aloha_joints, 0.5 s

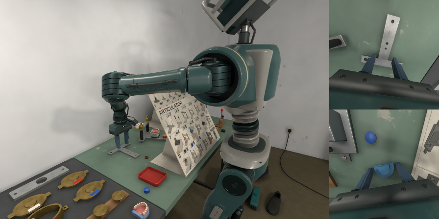R joints 81 70 -118 96 -98 55 -73, 388 -412 12, -1 -1 -100, 98 22 -1, 66. L joints 85 32 -115 78 -88 62 -136, 517 205 42, -1 0 -100, 3 100 0, 45. Torso joints 489. Base. Camera -141 768 510, 54 -78 -32, -82 -57 -1
[1.483, 0.565, -2.011, 1.355, -1.535, 1.086, -2.373, 0.41, 1.419, 1.223, -2.057, 1.683, -1.717, 0.965, -1.268, 0.60, 0.489, 0.000, 0.000, 0.000]

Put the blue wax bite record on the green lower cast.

[1.483, 0.565, -2.011, 1.353, -1.534, 1.087, -2.373, 0.41, 1.413, 1.219, -2.057, 1.676, -1.713, 0.960, -1.272, 0.23, 0.488, 0.000, 0.000, 0.000]
